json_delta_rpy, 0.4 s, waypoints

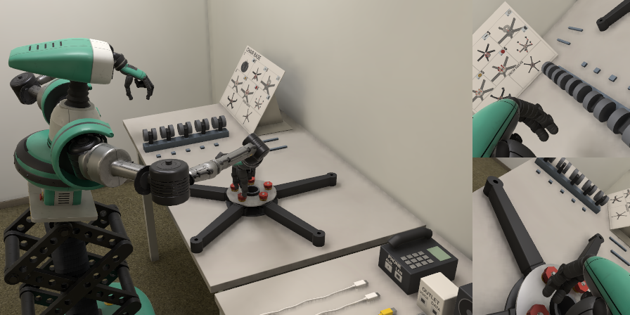R 518 -212 83, 1 0 -100, 7 100 0, 38, tips 15 20 124, 23 73 125, 6 74 125, -10 41 66, -22 39 60. L 352 468 189, 0 0 -100, -97 25 0, 52, tips 15 -13 124, 24 -81 126, 6 -80 125, -10 -40 66, -21 -39 60. Base. Camera -10 -1567 954, 31 83 -46, 93 -37 -3

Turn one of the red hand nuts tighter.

{"right": {"position": {"x": 2.0, "y": 1.9, "z": -22.8}, "rotation": {"roll": 0.0, "pitch": -0.1, "yaw": -0.8}, "thumb": {"thumb_x": -0.2, "thumb_y": -0.3, "thumb_z": 0.0}, "index": {"index_x": 0.0, "index_y": -0.3, "index_z": 0.0}, "ring": {"ring_x": 0.0, "ring_y": 0.1, "ring_z": 0.0}, "little": {"little_x": 0.6, "little_y": 0.8, "little_z": -0.8}}, "left": {"position": {"x": 0.1, "y": 0.0, "z": -0.1}, "grip": 0.55, "thumb": {"thumb_x": -0.4, "thumb_y": -0.1, "thumb_z": 0.0}, "index": {"index_x": 0.1, "index_y": -0.4, "index_z": 0.0}, "ring": {"ring_x": -0.1, "ring_y": -0.1, "ring_z": -0.1}, "little": {"little_x": 0.2, "little_y": -0.4, "little_z": -0.2}}}
